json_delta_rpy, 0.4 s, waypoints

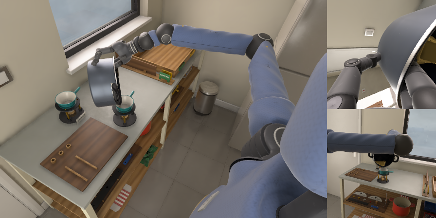R 877 -305 1272, 60 67 -43, -26 -35 -90, 0, tips 0 -10 175, 15 9 178, -15 9 178. Base. Camera 178 181 1825, 36 -59 -72, -80 -59 8

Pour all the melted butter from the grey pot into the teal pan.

{"arm": {"position": {"x": -6.6, "y": -7.0, "z": 5.5}, "rotation": {"roll": 1.1, "pitch": -1.1, "yaw": 0.0}, "thumb": {"thumb_x": 0.0, "thumb_y": 21.4, "thumb_z": -11.5}, "index": {"index_x": 0.0, "index_y": -24.3, "index_z": -13.4}, "middle": {"middle_x": 0.0, "middle_y": -21.5, "middle_z": -11.3}}, "base": {"forward": 0.0, "left": 0.1, "turn_left": 0.0}}
